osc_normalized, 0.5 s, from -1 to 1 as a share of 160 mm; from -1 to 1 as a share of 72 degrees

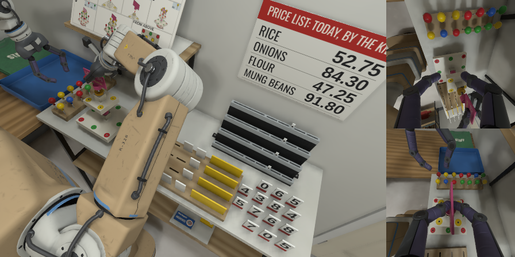R 403 133 1125, 4 67 -74, 100 -3 3, 0, tips 0 -5 144, 0 8 145. L 361 264 1100, 22 -26 -94, 97 -4 24, 40, tips 0 29 146, 0 -28 146. Base. Camera 31 -406 1617, 59 23 -77, 50 -86 12

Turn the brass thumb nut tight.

[-0.002, 0.000, -0.042, 0.000, 0.000, 0.000, 0.99, 0.000, 0.000, 0.000, 0.000, 0.000, 0.000, 0.000, 0.000, 0.000, 0.000, 0.000, 0.000, 0.37, 0.000, 0.000, 0.000, 0.000, 0.000, 0.000, 0.000, 0.000, 0.000]
